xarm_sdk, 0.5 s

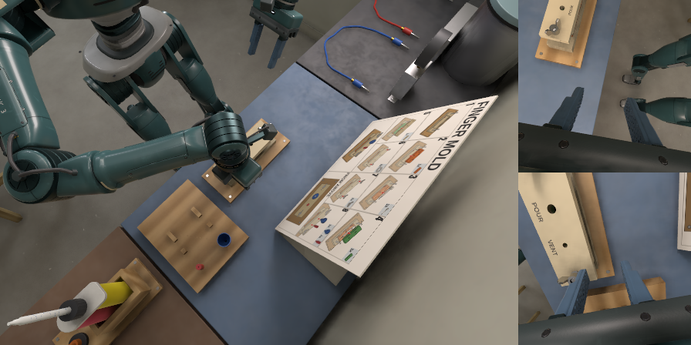R 509 -156 94, -1 2 -100, 99 -10 -1, 44. L 376 121 149, -5 -50 -87, -100 10 0, 56. Base. Camera 674 -281 672, -22 26 -94, 80 59 -2
right.set_servo_cartesian([508.8, -156.0, 93.8, -179.3, -0.8, 84.3])
right.set_gripper_position(343)
left.set_servo_cartesian([375.5, 120.8, 149.4, -180.0, -29.9, -95.7])
left.set_gripper_position(436)
base.move(0.0, 0.0, 0.0)

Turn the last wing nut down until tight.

right.set_servo_cartesian([480.4, -176.9, 93.9, -179.5, -0.8, 90.0])
right.set_gripper_position(340)
left.set_servo_cartesian([375.4, 120.4, 149.5, -180.0, -29.8, -95.7])
base.move(0.0, -0.1, 0.0)
